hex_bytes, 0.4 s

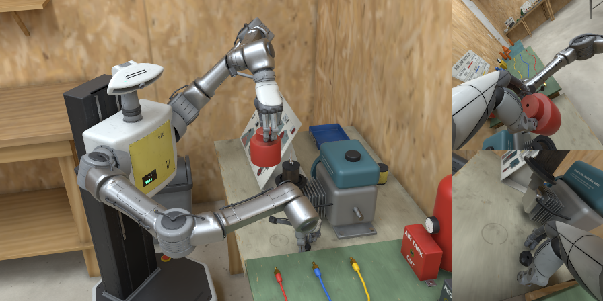R 192 1026 1156, 0 100 0, 40 0 92, 59, tips 12 13 134, 26 88 135, 7 89 135, -11 44 71. L 82 670 1256, 0 100 0, -22 0 98, 45, tips 13 -18 134, 26 -80 135, 7 -79 135, -11 -47 60. Base. Camera 1045, -3 50 87, 100 5 0

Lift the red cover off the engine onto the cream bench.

7FE7F878D8008008006BF800800800800800800800800800800800800A236E7ABE803806709B4E8007FF80C800800800800800800800800800800800800
